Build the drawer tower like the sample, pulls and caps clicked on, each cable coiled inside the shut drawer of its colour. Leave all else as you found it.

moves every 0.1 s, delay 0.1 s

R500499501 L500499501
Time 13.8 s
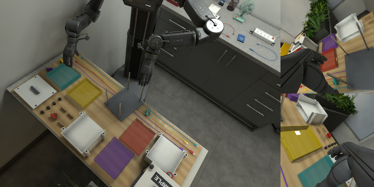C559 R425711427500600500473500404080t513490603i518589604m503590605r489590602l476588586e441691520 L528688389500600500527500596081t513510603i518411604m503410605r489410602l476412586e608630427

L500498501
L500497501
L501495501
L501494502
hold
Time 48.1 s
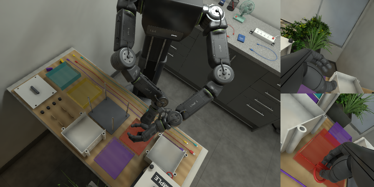C559 R541735336501600500439500421007t513529605i520549606m505549605r491534553l482534548e499649384 L514687311414542529532500595028t513481604i520441605m505440605r491466555l482467550e612644367

R498499502t500505499m500498499
R497500501i500498500
Rr500501499l500500499
hold
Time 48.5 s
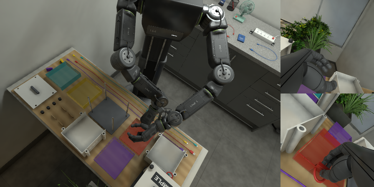C559 R541736336501600500439500421007t512529605i520548605m505549605r491534552l482534547e499649384 L514687311414542529532500595028t513481604i520441605m505440605r491466555l482467550e612644367

Rt501504499i500499499
hold
Rt501503499m500498499r500499501l500500501
Rt501502499r500499502
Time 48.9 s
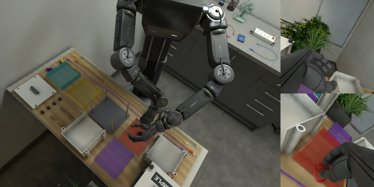C559 R541736336501600500439500421007t512529605i520548605m505549605r491535551l482534546e499649384 L514687311414542529532500595028t513481604i520441605m505440605r491466555l482467550e612644367

R499500502l501500502
R499501502498500499500t502506499m500497499l501500501
R499503503497500497500t502510497i499497499m499496498r500501499l501500499
R499504503496500495500t502512496i499496499m499495498r500500498l500500498
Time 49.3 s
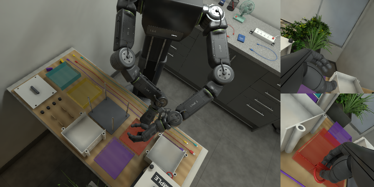C559 R540736336501600499439500421007t512529605i520548605m506549605r491534553l482534548e498649384 L514687311414542529532500595028t513481604i520441605m505440605r491466555l482467550e612644367

R498505503495500493500t502510497
R498506504494500492500r500500498l500500498
R497506503493500491500t501508498r500500498
R497505503494500492500r500500498l500501498e486510506
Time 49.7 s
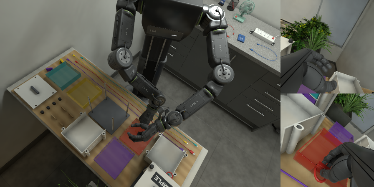C559 R540737336508599494439500421006t513530604i520548605m505549605r492534551l482534546e495650385 L515687312414542529532500595028t513481604i520441605m505440605r491466555l482467550e612644367

R497502503495500494500t501507498i500496499m500497499r500501498e487510506
R498501503t500506498i500497499m500498499
R498501503500500500500t500505498i500498499m500499499r500501500l500500501
R499501502502500503500t500504499r500500502
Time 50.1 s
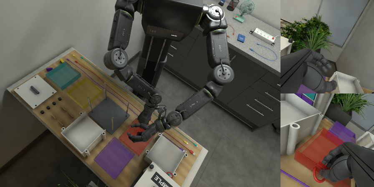C559 R540739337516598488439500421006t513529605i520548605m505548605r492535548l482535544e490653387 L514687311414542529532500595028t513481604i520441605m505440605r491466555l482467550e612644367

R500502501504500505500i499498500m500499500l501499502
R501502500504500506500t500508498i499496499m500497499
R501502500504500505500t500510497m500496499r500500499l501500500
R500501500503500504500t500508498l500501499
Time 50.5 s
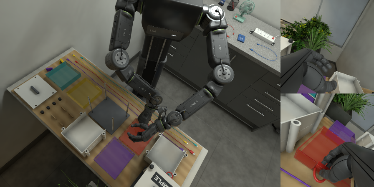C559 R540740337511599491439500421006t513529605i520549606m505549605r492535550l482534546e493653387 L514687311414542529532500595028t513481604i520441605m505440605r491466555l482467550e612644367

R500500501502500503500t500506498i500498499m500498499
Rt500505499
Rt500504499i500499500m500499500r500500501l500499501
Rt500503499m500499500r500500502l500499502
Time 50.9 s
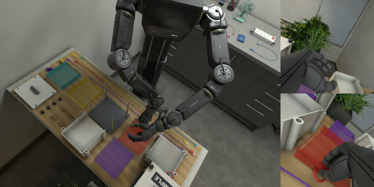C559 R540740337507600494439500421007t513529605i520548605m505549605r492535549l482534545e495654386 L514687311414542529532500595028t513481604i520441605m505440605r491466555l482467550e612644367

hold
Rr500500502l501500502
Rt500503499r500499502
Rt500511497i499495498m500496498
Rt502523490i498489495m499490495r500500499
R499501501t504534481i496483492m499484491l500500498
Rt505535480i496483492m499484491r500500498
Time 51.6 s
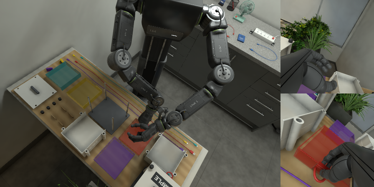C559 R540740337507600494439500421005t513530604i520548605m505548605r492534552l483534548e495654386 L514687311414542529532500595028t513481604i520441605m505440605r491466555l482467550e612644367

Rt505535480i495483492r500500498
R499501501t505535479r500500498l500500498
R499502501r500500498
R498504501r500501498
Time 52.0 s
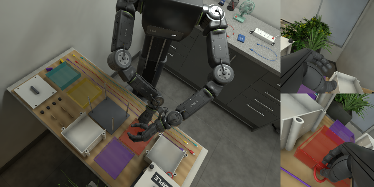C559 R540740337507600494439500421003t513531604i519547605m504547604r492534550l482534545e495654387 L515687312414542529532500595028t513481604i520441605m505440605r491466555l482467550e612644367

R498507501
R498510501t505534480l500501499
R497512501
R497514501r499501499l500501499
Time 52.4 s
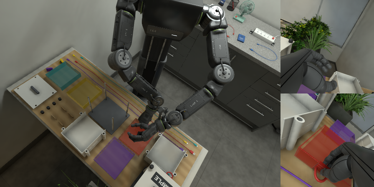C559 R540741337507600494439499421003t512531604i517547605m504547604r492535548l482534544e495654387 L515687312414542529532500595028t513481604i520441605m505440605r491466555l482467550e612644367

R497515501
R498515501
hold
hold
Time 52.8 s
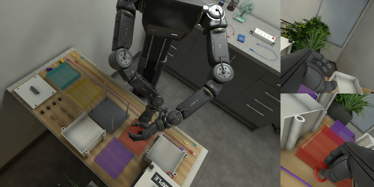C559 R540741337507600493439499421003t512531604i517547605m504547603r491536547l482535543e496655387 L515686312414542529532500595028t513481604i520441605m505440605r491466555l482467550e612644367

hold
R498514501
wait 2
R498512501
R498509501
R498506501
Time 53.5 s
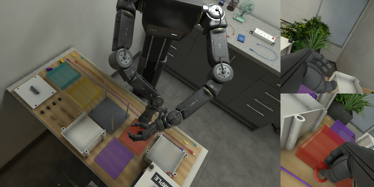C559 R540742337507600494439499421003t512530604i517547604m504546603r491536547l482535543e496655387 L515686312414542529532500595028t513481604i520441605m505440605r491466555l482467550e612644367

R498502501
R498500501
R498499501t504528487i500486494m500489495
Rt501510497i500495498m500496498
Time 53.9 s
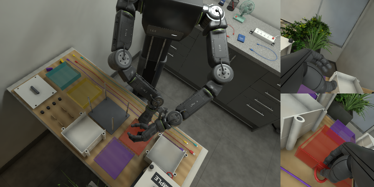C559 R540741337507600494439500421003t512530604i517547605m504546603r491536547l482535543e495655387 L515687312414542529532500595028t513481604i520441605m505440605r491466555l482467550e612644367

Rt500499500i499500500m500500499
Ri498501500m500501500
Rt500499499i499502500m500502500
Rt500499499i499503500m500503500
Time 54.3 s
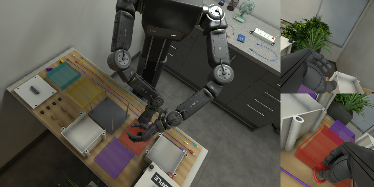C559 R539741336507600494439500421007t512527605i518548605m503547603r491536547l482535543e495655387 L514687311414542529532500595028t513481604i520441605m505440605r491466555l482467550e612644367

Rt500498499i499504500m500504500
Ri499502500m500502500
R499499501t500496500i500503500m500502500r500500501l500500501
R500496501i501504500m501504501
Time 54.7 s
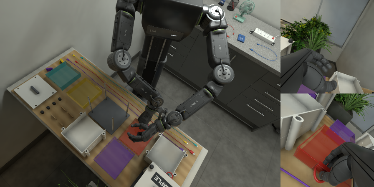C559 R539741337507600494439500421013t512525604i517551605m503551603r491536547l482535543e495655387 L514687311414542529532500595028t513481604i520441605m505440605r491466555l482467550e612644367

R500491501t500497501i502504501r500498505l501498504
R500484501i502503501m501504502r500499504l500499503
R500479501i502502500e494486495
R500478501m501502501r500500502l501499502e495485494
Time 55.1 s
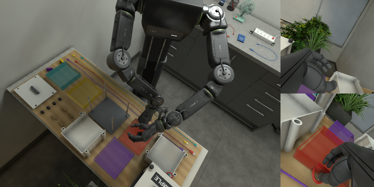C559 R539739337507600494439500421020t512522604i518555606m504555604r491534551l482534546e494653386 L514687311414542529532500595028t513481604i520441605m505440605r491466555l482467550e612644367

R500482501l501499503
R500488501r500500502
Rr500500502
R499497501l500500501
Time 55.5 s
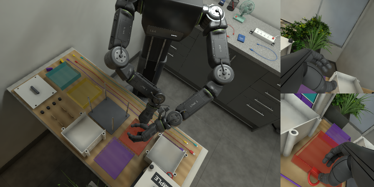C559 R539732337507600494439500421022t512522605i520556605m505557605r491534553l482533549e492649385 L514687311414542529532500595028t513481604i520441605m505440605r491466555l482467550e612644367

hold
hold
hold
R500497501
R500495501
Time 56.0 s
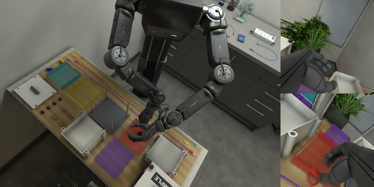C559 R539732337507600494439500421022t512522605i520556605m505557605r491534555l482533550e491648385 L514687311414542529532500595028t513481604i520441605m505440605r491466555l482467550e612644367

R500494501
R500494502
R500495502
hold
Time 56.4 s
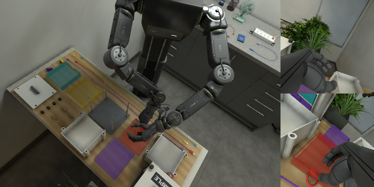C559 R539730336507600494439500421022t512522605i520556605m505557605r491534555l482533550e491647384 L514687311414542529532500595028t513481604i520441605m505440605r491466555l482467550e612644367

hold
hold
B499499500
B495493500
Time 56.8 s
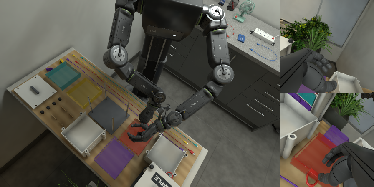C559 R539729337507600494439500421022t512522605i520556605m505557605r491534555l482533550e490647384 L514687311414542529532500595028t513481604i520441605m505440605r491466555l482467550e612644367

B488482500
B484475500
B485477500
B492488499
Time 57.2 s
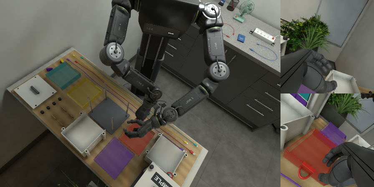C559 R532729343507600494439500421022t512522605i520556605m505557605r491534555l482533550e484647390 L508687318414542529532500595028t513481604i520441605m505440605r491466555l482467550e607644372

hold
hold
hold
hold
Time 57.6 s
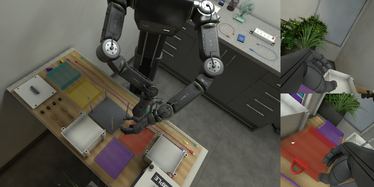C559 R531730343507600495439500421022t512522605i520556605m505557605r491534555l482533550e482647392 L507687318414542530532500595028t513481604i520441605m505440605r491466555l482467550e604644375

hold
hold
hold
hold
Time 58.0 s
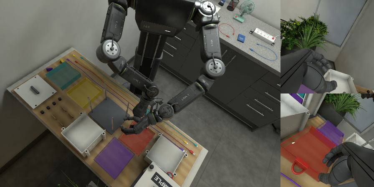C559 R530729345507600494439500421022t512522605i520556605m505557605r491534555l482533550e482647392 L505687320414543529533500595028t513481604i520441605m505440605r491466555l482467550e604644374

hold
hold
hold
hold
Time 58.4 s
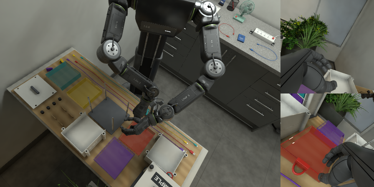C559 R531729344507600495439500421022t512522605i520556605m505557605r491534555l482533550e482647392 L506687319414542530532500595028t513481604i520441605m505440605r491466555l482467550e604644375

R500497503500496500500
R502496504501491499500
R504493506502481499500
R506490508504473499500
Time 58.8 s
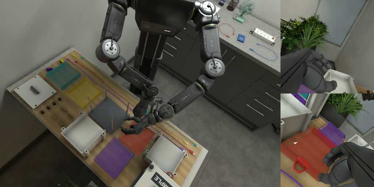C559 R531728345508600496447501415022t512522605i520556605m505557605r491534555l482533550e480646392 L506687319414542530532500595028t513481604i520441605m505440605r491466555l482467550e604644375

R508486511505464499500e474487502
R510484512506459499500
R511485513506456499500
R511488513507455500500
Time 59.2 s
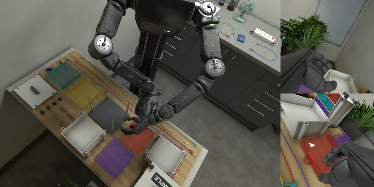C559 R534724348508600505485507401022t512522605i520556605m505557605r491534555l482533550e473642392 L506687319414542530533500595028t513481604i520441605m505440605r491466555l482467550e604644375

R512492514507454501500e496475496
R513496514507454502500e504475494
R513500514506454503500e505486496
R513504513505455504500e505503499
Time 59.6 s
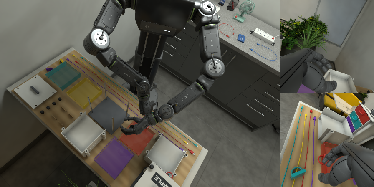C559 R538722353500599516539515409022t512522605i520556605m505557605r491534555l482533550e470634391 L506687319414542530532500595028t513481604i520441605m505440605r491466555l482467550e604644375

R513508514504455504500e506515501
R513513514504455505500e512522501
R512517514503458505500
R511518513502462504500
